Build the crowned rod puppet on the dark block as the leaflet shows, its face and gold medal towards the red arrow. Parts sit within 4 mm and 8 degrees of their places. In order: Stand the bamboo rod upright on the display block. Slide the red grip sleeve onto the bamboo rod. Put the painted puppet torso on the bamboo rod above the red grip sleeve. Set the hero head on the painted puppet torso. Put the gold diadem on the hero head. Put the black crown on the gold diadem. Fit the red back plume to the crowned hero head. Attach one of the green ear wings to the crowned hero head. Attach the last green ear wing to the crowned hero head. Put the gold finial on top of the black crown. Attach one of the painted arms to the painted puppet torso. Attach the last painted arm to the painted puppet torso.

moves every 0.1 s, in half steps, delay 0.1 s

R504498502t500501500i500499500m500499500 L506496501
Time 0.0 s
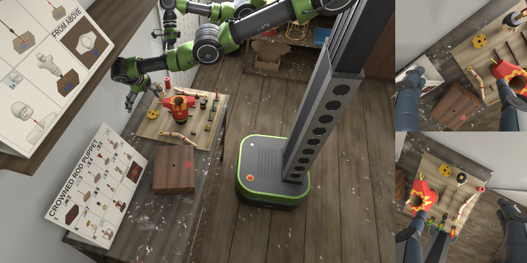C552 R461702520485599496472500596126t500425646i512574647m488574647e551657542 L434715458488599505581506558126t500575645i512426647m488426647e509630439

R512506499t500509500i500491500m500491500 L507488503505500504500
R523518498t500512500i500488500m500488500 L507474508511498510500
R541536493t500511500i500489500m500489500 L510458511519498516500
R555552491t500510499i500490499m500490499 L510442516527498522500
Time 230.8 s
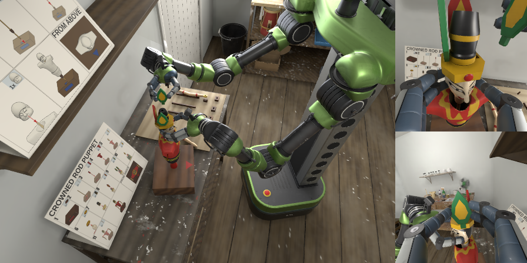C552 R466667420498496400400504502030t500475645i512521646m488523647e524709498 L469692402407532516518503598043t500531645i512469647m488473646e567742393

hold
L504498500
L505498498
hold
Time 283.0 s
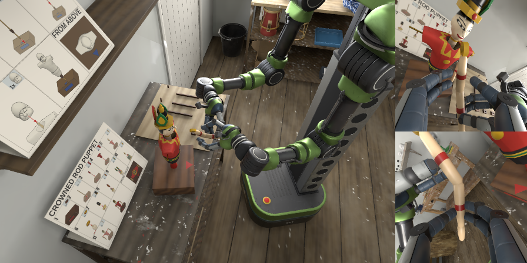C552 R513717411499542409442574535010t500485644i512513646m488511646e583714501 L501702402419540543522452585031t500525646i512477647m488476647e616716399

hold
L504498502500500500500t500495500i500504500m500504500
Lt500494500i500505500m500505500
Li500505500m500505500
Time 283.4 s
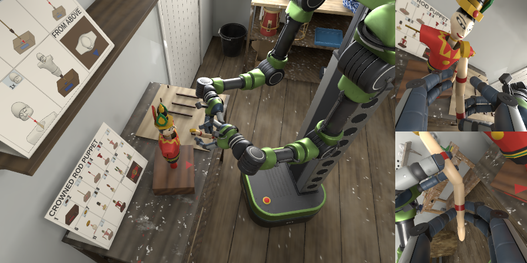C552 R513717411499542409442574535010t500485644i512513646m488511646e583714501 L500703403419541543521453586030t500524646i512477647m488477647e615716399

Lt500494500i500505500m500505500
Lt500494500i500505500m500505500
Lt500494500i500505500m500505500
Lt500499500i500505500m500506500
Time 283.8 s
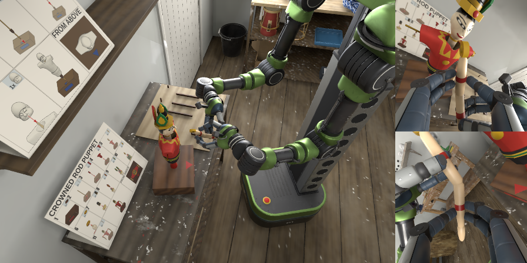C552 R513717411499542409442574535010t500485644i512513646m488511646e583714501 L500703403419540543521453585017t500517646i512483647m488483647e615716399

Lt500495498i500503499m500503499
Lt500489495i500507497m500507497
Lt500483492i500511495m500511495
Lt500483492i500512495m500512495
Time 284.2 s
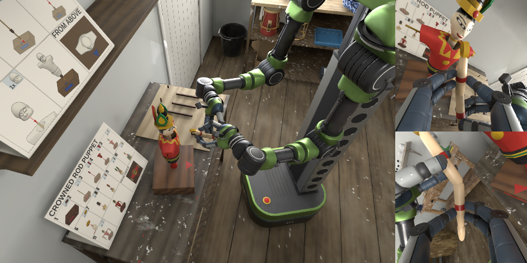C552 R513717411499542409442574535010t500484644i512513646m488511646e583714501 L500703403419540543521453585014t500516646i512485647m488484647e615716399

Li500512495m500513495
hold
L502498501
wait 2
Rt500506498i500494498m500494498
Rt500501500i500499500m500499500
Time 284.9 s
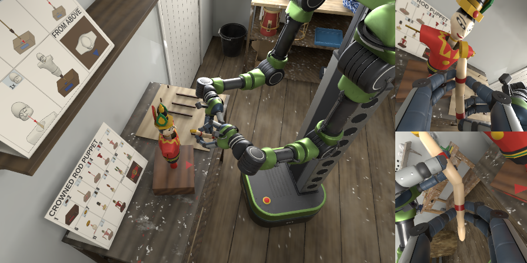C552 R513717411499542409442573535010t500484644i512513646m488511646e583714501 L500703403419540543521453585013t500514645i512485646m488485647e615716399

Rt500499500i500502500m500502500
Rt500498500i500503500m500503500
Rt500497500i500504500m500504500
Rt500492500i500508500m500511500
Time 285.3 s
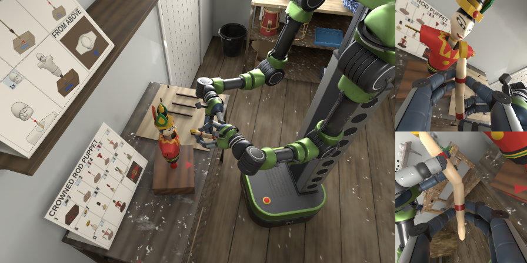C552 R513717411499542409442574535014t500482645i512515646m488513647e583714501 L500703403419540543521453585012t500514645i512485647m488485647e615716399

Rt500493500
Rt500496500i500506500
Lt500486495i500513495
hold
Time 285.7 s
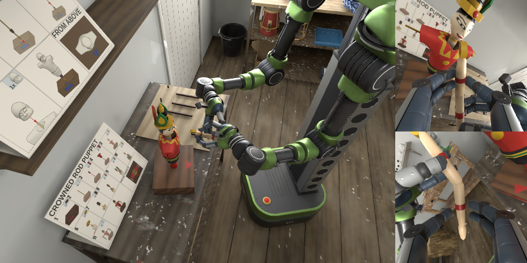C552 R513717411499542409442574535030t500475645i512522646m488522647e583714501 L500703403419540543521453585012t500514644i512485647m488485647e615716399

R503496508
R502490523
R502484534
R502482538
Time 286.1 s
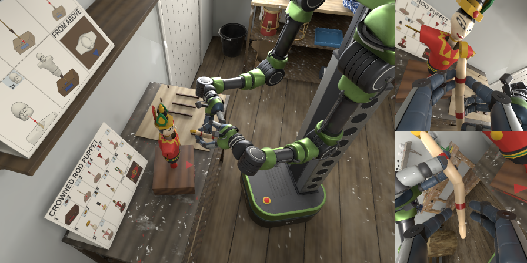C552 R513716413499542409442574535031t500475645i512523646m488524647e583714502 L500703403419540543521453585013t500514645i512485647m488485647e615716399

R501484529 L496502494496500503500
R503490517 L484508482491498509500
L468516465485494517500
L453526449479492525500
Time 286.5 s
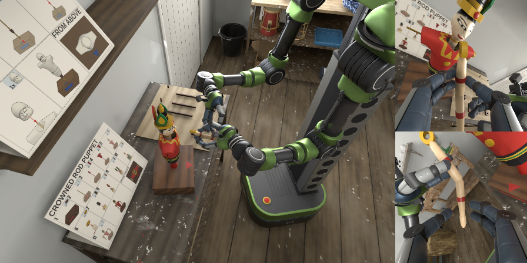C552 R513713418499542409442573535031t500475645i512523646m488524647e584714503 L499703401418540542522455586013t500514645i512485647m488485647e615716398

R502500501 L446530437476490531500
L441532432473490534500
L441532432473490534500
L440532431473490534500
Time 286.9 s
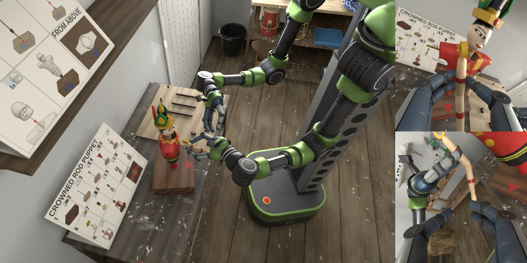C552 R513713418499542409442574535031t500475645i512523646m488524647e584714503 L489708391410530532524471593012t500514645i512485647m488485647e610715395

L440534431473490534500
L440534431473490534500
L443532438474488532500
L446528446475490530500
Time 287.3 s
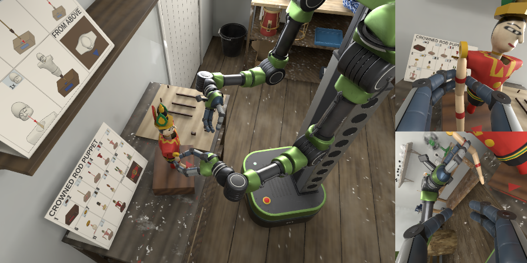C552 R513714418499542409442574535031t500475645i512523646m488524647e584714503 L478714378404514524523492597012t500514645i512485647m488485647e602714391

L457524469480492524500
L471518500486494515500
L486512520492496507500
hold
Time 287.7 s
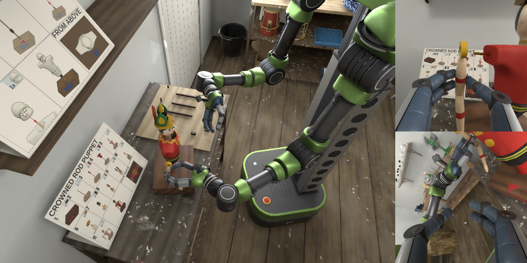C552 R513714418499542409442574535031t500475645i512523646m488524647e584714503 L469719371402501518518508598012t500514645i512485647m488485647e596712387

L502498510
hold
hold
hold
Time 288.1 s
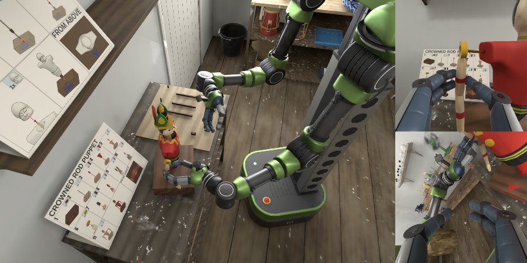C552 R513713418499542409442574535031t500475645i512523646m488524647e584714503 L468719373401501517517510598012t500514645i512485647m488485647e596713388

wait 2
L502498505501496498500m500514494
L502500510501494498500
L501500512501494498500
L501500512
